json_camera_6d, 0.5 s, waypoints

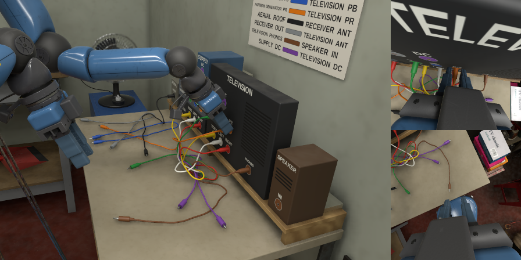R -222 50 637, 37 81 45, 12 43 -89, 27. L 79 -10 883, 50 67 55, 36 42 -84, 22. Base. Camera 1308, 5 -90 -43
{"right": {"position": [-0.222, 0.050, 0.637], "rotation": [0.919, -0.389, -0.062, 0.123, 0.433, -0.893], "gripper": 0.027}, "left": {"position": [0.079, -0.010, 0.883], "rotation": [0.786, -0.618, 0.028, 0.358, 0.416, -0.836], "gripper": 0.022}, "base": [0.000, 0.000, 0.000]}

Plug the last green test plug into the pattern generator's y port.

{"right": {"position": [-0.222, 0.050, 0.637], "rotation": [0.919, -0.389, -0.061, 0.123, 0.432, -0.893], "gripper": 0.027}, "left": {"position": [0.029, -0.030, 0.856], "rotation": [0.825, -0.563, -0.052, 0.235, 0.426, -0.874], "gripper": 0.027}, "base": [0.000, 0.000, 0.000]}
